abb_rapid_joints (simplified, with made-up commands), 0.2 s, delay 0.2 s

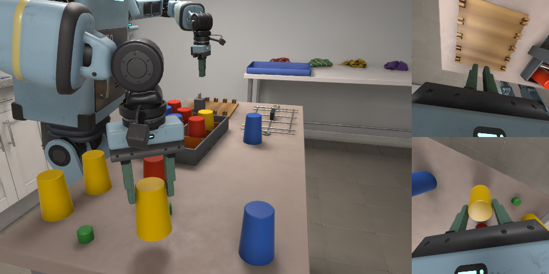R joints 107 88 -114 100 -92 75 -102, 346 -545 116, 0 0 -100, -91 -42 0, 52. L joints 117 72 -120 127 -93 77 -136, 331 334 156, 0 0 -100, -18 -98 0, 13. Torso joints 516. Base. Camera 483 -963 386, -10 92 -37, 99 10 -1
T_ROB_R: MoveAbsJ [107.3,87.5,-114.1,100.4,-92.4,75.3,-102.0], v10, fine, tool0;
T_ROB_R: g_MoveTo 52.3;
T_ROB_L: MoveAbsJ [116.6,71.8,-120.0,127.2,-92.5,76.7,-136.0], v10, fine, tool0;
T_ROB_L: g_MoveTo 12.8;
Set_torso [515.9];
Set_base [0.0,0.0,0.0];

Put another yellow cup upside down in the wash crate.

T_ROB_R: MoveAbsJ [109.6,87.8,-107.9,115.9,-92.3,84.2,-86.9], v400, fine, tool0;
T_ROB_R: g_MoveTo 48.5;
Set_base [-0.1,0.0,0.0];
